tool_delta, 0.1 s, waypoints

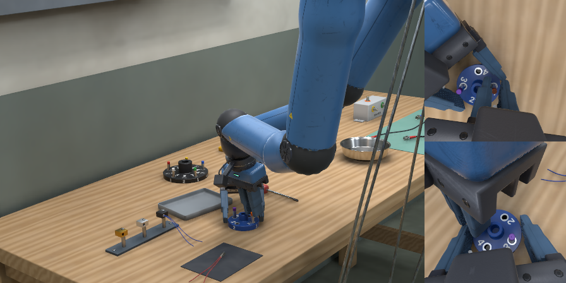R 53 663 1557, 1 64 -77, -100 1 0, 74. L 77 639 1541, 19 97 17, 67 -1 -74, 14. Base. Camera 685, -1 29 96, 100 3 0

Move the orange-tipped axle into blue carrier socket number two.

R500500500500500500486 L500500499500500500486 B500500500
